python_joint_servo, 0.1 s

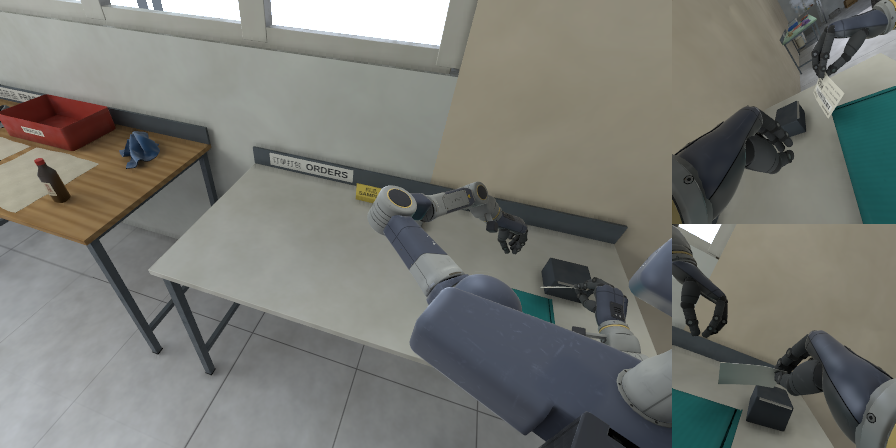R joints -2 12 -28 107 -3 -26 20, 537 56 194, 65 49 -57, 59 14 80, 0, tips 16 41 124, 23 50 125, 5 54 125, -13 47 122, -27 49 110. L joints 64 101 -103 79 -30 46 120, 556 256 193, 10 -25 -96, -62 74 -26, 3, tips 15 -37 124, 21 -56 126, 4 -56 125, -13 -56 122, -27 -59 109. Torso joints 543. Base. Camera -363 179 923, 57 48 -66, 67 -74 4
right.servo_j([-0.038, 0.205, -0.494, 1.864, -0.057, -0.453, 0.348])
right.gripper.move(0.000)
right.move_thumb(0.016, 0.041, 0.124)
right.move_index(0.023, 0.050, 0.125)
right.move_middle(0.005, 0.054, 0.125)
right.move_ring(-0.013, 0.047, 0.122)
right.move_little(-0.027, 0.049, 0.110)
left.servo_j([1.119, 1.760, -1.801, 1.385, -0.521, 0.810, 2.092])
left.gripper.move(0.003)
left.move_thumb(0.015, -0.037, 0.124)
left.move_index(0.021, -0.056, 0.126)
left.move_middle(0.004, -0.056, 0.125)
left.move_ring(-0.013, -0.056, 0.122)
left.move_little(-0.027, -0.059, 0.109)
torso.move(0.543)
base.move(0.000, 0.000, 0.000)

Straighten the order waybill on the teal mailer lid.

right.servo_j([-0.178, 0.154, -0.441, 1.901, -0.326, -0.465, 0.591])
right.move_thumb(0.016, 0.052, 0.120)
right.move_index(0.020, 0.040, 0.122)
right.move_middle(0.004, 0.048, 0.122)
right.move_ring(-0.013, 0.048, 0.122)
left.servo_j([1.193, 1.778, -1.801, 1.457, -0.522, 0.845, 2.069])
left.move_index(0.021, -0.055, 0.126)
left.move_middle(0.004, -0.056, 0.124)
left.move_ring(-0.013, -0.057, 0.122)
